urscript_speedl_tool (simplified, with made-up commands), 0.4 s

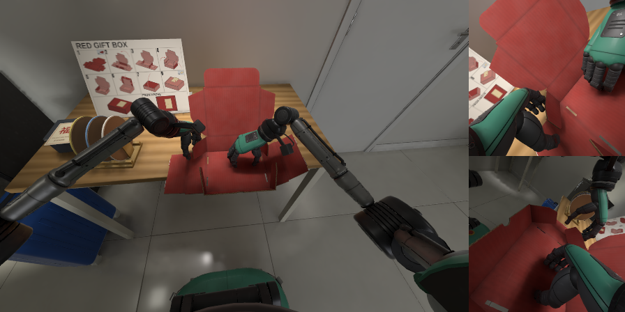R 46 469 351, -1 100 0, -100 -1 -5, 52, tips 15 12 125, 21 79 126, 4 79 126, -13 78 122, -28 80 109. L -135 423 376, 2 100 -7, -23 -6 -97, 59, tips 15 -11 125, 21 -89 125, 4 -80 125, -12 -81 122, -28 -81 110. Base. Camera 1246, 2 77 63, 100 -2 0

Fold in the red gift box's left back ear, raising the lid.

right: speedl(in_tool([0.000, 0.000, 0.000, 0.00, 0.00, 0.00]), a=5)
right: rq_move(116)
right: set_thumb([0.000, 0.006, 0.000])
right: set_index([0.001, -0.001, -0.003])
right: set_middle([0.000, 0.000, 0.000])
right: set_ring([0.000, 0.000, 0.000])
right: set_little([0.000, 0.000, 0.000])
left: speedl(in_tool([0.144, -0.076, 0.047, 0.13, -0.13, -0.37]), a=5)
left: rq_move(127)
left: set_thumb([0.000, -0.009, 0.000])
left: set_index([0.000, 0.000, 0.000])
left: set_middle([0.000, 0.013, 0.000])
left: set_ring([0.000, 0.013, 0.000])
left: set_little([0.000, 0.009, 0.001])
set_base([0.000, 0.000, 0.000])
